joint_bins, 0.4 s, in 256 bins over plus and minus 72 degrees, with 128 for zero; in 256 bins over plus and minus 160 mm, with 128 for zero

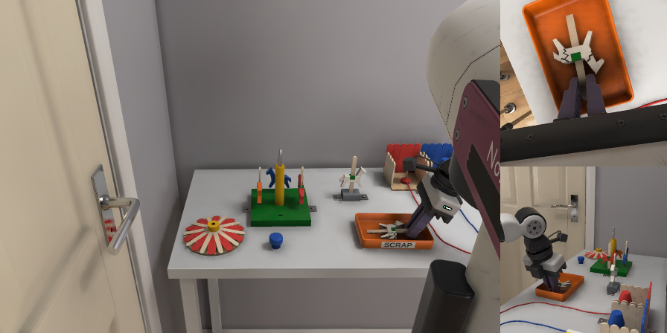R joints 57 77 -88 120 -88 80 -34, 653 106 822, -4 38 -93, 100 9 0, 10. Torso joints 583. Camera -132 267 1383, 85 22 -48, 24 -97 -2

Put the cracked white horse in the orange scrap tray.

128 128 128 128 128 128 128 50 128
